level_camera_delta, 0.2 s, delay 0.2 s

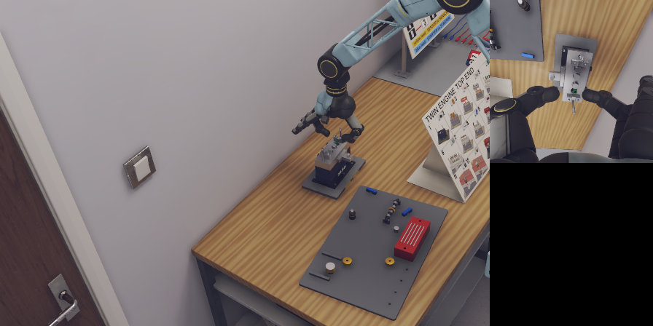R 104 1258 1548, -5 100 3, -87 -6 49, 38, tips 0 -33 159, 30 121 160, 0 29 160, -30 120 162. Camera 1424, -9 65 76, 99 14 0

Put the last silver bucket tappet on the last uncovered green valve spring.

R546512412500452499501t500501500i500504497m500501500r500505496
